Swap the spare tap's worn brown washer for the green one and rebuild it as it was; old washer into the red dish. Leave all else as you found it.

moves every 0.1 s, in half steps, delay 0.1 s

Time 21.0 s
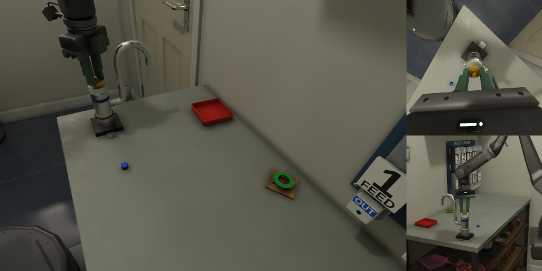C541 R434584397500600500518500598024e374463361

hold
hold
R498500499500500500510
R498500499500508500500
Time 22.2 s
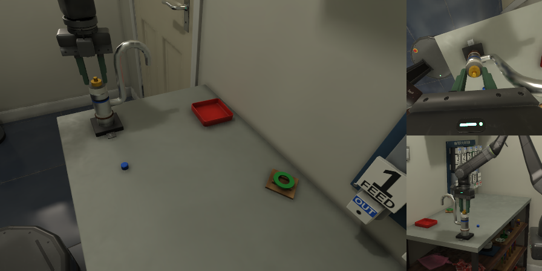C541 R434584397500600500597500522034e374463362

R498498499500616500500
R497500498500614500500
R497500498500614500500
R498498499500614500500
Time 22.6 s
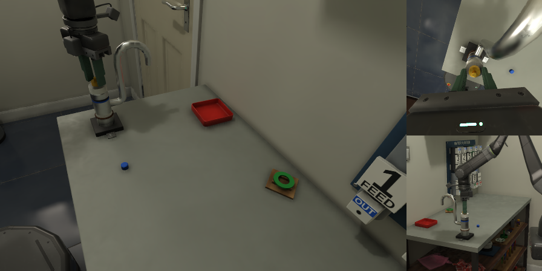C541 R434584397500600500580500440034e374463362

R498498499500614500500
R498500499500614500500
R498500499500614500500
R498498499501614498500
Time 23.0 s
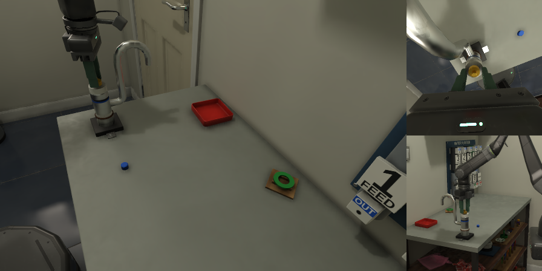C541 R434584397500600500506500400034e375464362

R498498499501614498500
R498498499500614500500
R498498499500616500500
R498500499500616500500
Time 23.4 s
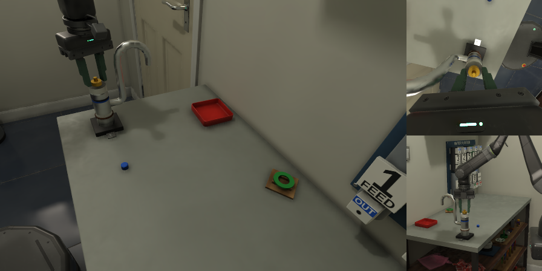C541 R434584397500600500428500430034e374463362

R498500499500614500500
R498498499500614500500
R498498499501614498500
R498498499501606498500
